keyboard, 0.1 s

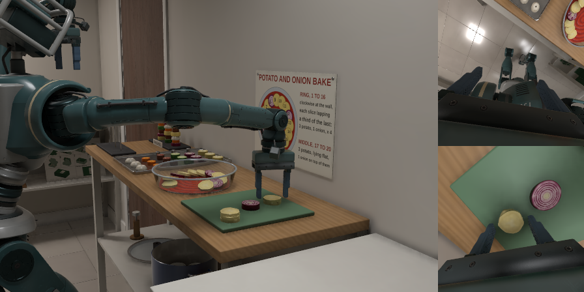R 149 380 1260, -1 100 -1, -99 -1 -15, 66. L -503 31 1565, 0 100 0, 71 0 -70, 110. Base. Camera 420, 0 19 98, 100 0 0

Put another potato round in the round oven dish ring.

R> f1
